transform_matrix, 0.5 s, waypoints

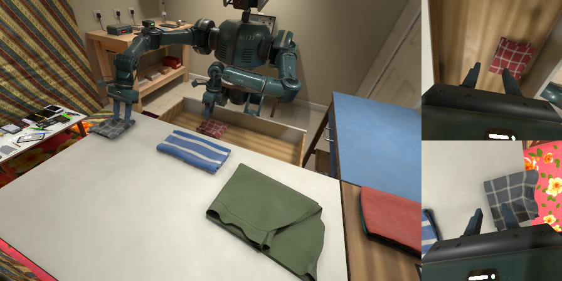R 681 -277 825, 32 -4 -95, -2 -100 3, 42. L 412 -11 784, 2 -9 -100, -100 -2 -1, 48. Base. Camera 1177 286 1275, -74 -26 -62, -39 92 7
right matrix: 0.946 -0.025 0.322 0.681 -0.014 -0.999 -0.036 -0.277 0.323 0.030 -0.946 0.825; gripper: 0.042
left matrix: 0.018 -1.000 0.016 0.412 -0.996 -0.020 -0.087 -0.011 0.087 -0.015 -0.996 0.784; gripper: 0.048
base: 0.000 0.000 0.000

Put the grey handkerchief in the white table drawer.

right matrix: 0.952 -0.024 0.304 0.683 -0.011 -0.999 -0.044 -0.279 0.305 0.038 -0.952 0.801
left matrix: 0.012 -0.997 0.081 0.453 -0.993 -0.021 -0.114 0.042 0.115 -0.079 -0.990 0.830; gripper: 0.051
